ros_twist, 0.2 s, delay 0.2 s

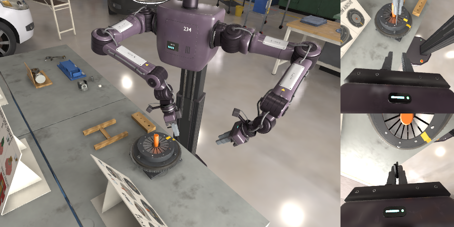R 368 124 206, 1 37 -93, -91 -39 -16, 6. L 360 326 252, 0 -67 -74, -100 0 0, 24. Base. Camera 1138 446 951, -72 -34 -61, -46 89 5

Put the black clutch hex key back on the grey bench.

right_twist: {linear: {x: -0.015, y: -0.013, z: 0.047}, angular: {x: 0.68, y: -0.98, z: 1.38}}
right_gripper: {position: 0.000}
left_twist: {linear: {x: -0.002, y: -0.065, z: 0.000}, angular: {x: 0.00, y: 0.00, z: 0.00}}
left_gripper: {position: 0.024}
cmd_vel: {linear: {x: 0.000, y: 0.000}, angular: {z: 0.00}}
